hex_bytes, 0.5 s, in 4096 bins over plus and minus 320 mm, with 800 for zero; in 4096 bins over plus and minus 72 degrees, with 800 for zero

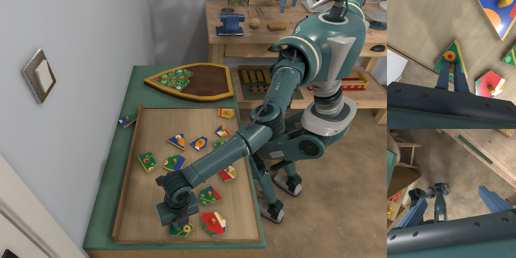R 494 512 1410, 0 100 0, 69 0 72, 110. L -44 768 357, -1 100 0, 92 1 39, 11. Base. Camera 801, 0 71 71, 100 0 0

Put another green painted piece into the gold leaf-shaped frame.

8008008008008008000008BE85C6C17FF7FE7F3FF9800800800
